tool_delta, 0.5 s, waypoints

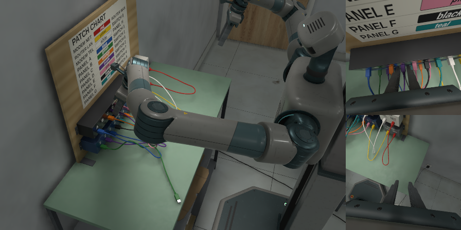R 253 784 1412, -31 95 2, 9 0 100, 34. L -214 891 1008, -39 91 14, 34 0 94, 23. Base. Camera 1054, 1 67 74, 100 -2 0

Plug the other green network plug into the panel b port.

R500500500 L497498471501500498500 B500500500
